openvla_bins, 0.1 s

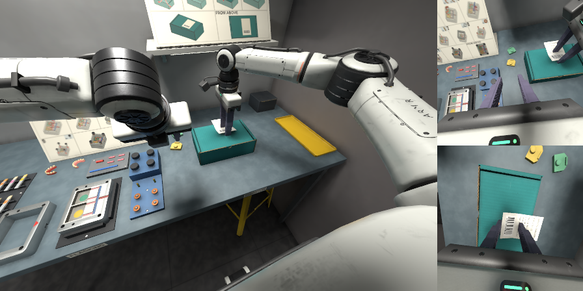R 29 -70 605, -1 70 71, -31 -68 66, 47. L -146 -20 411, -19 16 97, 95 -21 22, 44. Base. Head -22 44. Camera 1255, 0 -72 -69

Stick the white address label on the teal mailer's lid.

128 124 124 128 128 128 93 128 128 128 128 128 128 88 128 128 128 128 128
